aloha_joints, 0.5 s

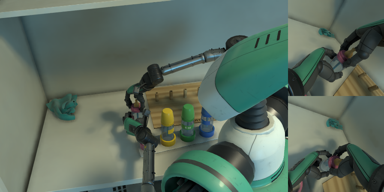R joints 105 46 -107 98 62 -56 60, 592 -160 122, 0 0 -100, 100 6 0, 45, tips 16 15 125, 24 74 125, 7 76 125, -10 40 59, -21 40 54. L joints 36 3 -53 80 -24 -33 130, 591 -163 67, 40 -86 -33, -91 -43 0, 45, tips 16 -17 124, 25 -76 125, 7 -77 125, -10 -43 56, -22 -42 51. Torso joints 256. Base. Camera -126 545 883, 56 -60 -57, -76 -65 -6
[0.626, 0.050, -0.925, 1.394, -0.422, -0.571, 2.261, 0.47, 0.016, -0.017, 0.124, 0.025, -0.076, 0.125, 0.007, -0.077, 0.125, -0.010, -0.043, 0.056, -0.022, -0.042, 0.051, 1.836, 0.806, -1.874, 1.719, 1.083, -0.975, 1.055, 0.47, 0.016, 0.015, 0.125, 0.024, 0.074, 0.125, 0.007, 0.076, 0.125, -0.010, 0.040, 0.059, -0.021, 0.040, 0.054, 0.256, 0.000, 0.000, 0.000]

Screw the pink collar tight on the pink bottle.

[0.625, 0.050, -0.927, 1.386, -0.418, -0.573, 2.260, 0.31, 0.018, -0.060, 0.108, 0.022, -0.052, 0.119, 0.006, -0.054, 0.117, -0.010, -0.044, 0.055, -0.022, -0.042, 0.051, 1.805, 0.491, -1.844, 1.472, 1.092, -1.596, 1.951, 0.32, 0.017, 0.038, 0.121, 0.023, 0.063, 0.123, 0.006, 0.064, 0.122, -0.010, 0.041, 0.057, -0.021, 0.041, 0.052, 0.255, 0.000, 0.000, 0.000]
